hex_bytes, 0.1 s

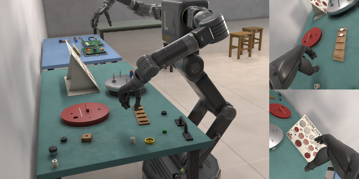R -218 250 1934, 0 100 0, -81 0 -59, 96, tips 15 -12 123, 21 106 124, 4 106 125, -13 107 122, -28 104 102. L -37 494 1154, 0 100 1, 78 0 -62, 30, tips 15 -24 124, 24 -69 125, 6 -70 125, -10 -40 67, -21 -39 59. Base. Camera 609, -2 34 94, 100 5 0

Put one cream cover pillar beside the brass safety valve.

8008008008008008000008008008008008008008008008008008008008008008007228A885C8097FA7C7AE5800800800800800800800800800800800800800800800800800800
